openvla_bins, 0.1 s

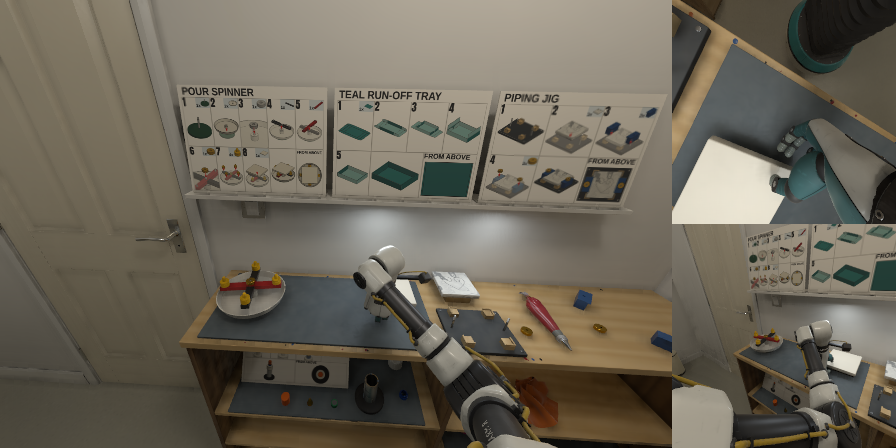R 149 253 782, 12 27 95, -19 95 -25, 35, tips 15 22 124, 23 72 125, 6 72 125, -10 40 66, -22 39 60. Base. Head -38 24. Camera 618, 2 -90 -44

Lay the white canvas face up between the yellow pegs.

128 128 133 128 128 128 95 128 128 128 128 128 128 128 128 128 128 128 128 128 128 128 128 128 128 128 128
